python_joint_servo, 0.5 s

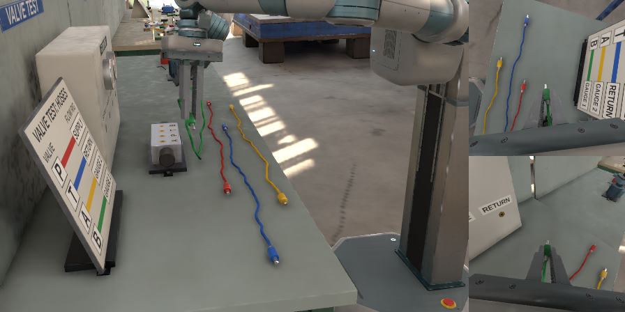R joints 106 14 -119 89 -110 93 -50, 740 -194 153, 41 -58 -70, -82 -57 0, 15. L joints 104 36 -101 75 -93 93 -33, 744 349 203, 10 23 -97, 93 32 17, 14. Torso joints 673. Base. Camera 805 1400 526, -14 -92 -38, -99 16 -2
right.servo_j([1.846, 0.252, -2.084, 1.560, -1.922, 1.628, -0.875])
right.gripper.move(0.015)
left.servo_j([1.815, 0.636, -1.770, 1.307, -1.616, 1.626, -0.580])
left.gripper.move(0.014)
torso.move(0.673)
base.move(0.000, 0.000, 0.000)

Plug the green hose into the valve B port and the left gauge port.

right.servo_j([1.953, 0.338, -2.056, 1.678, -1.995, 1.474, -1.144])
right.gripper.move(0.000)
left.servo_j([1.780, 0.580, -1.637, 1.372, -1.529, 1.419, -0.238])
left.gripper.move(0.000)
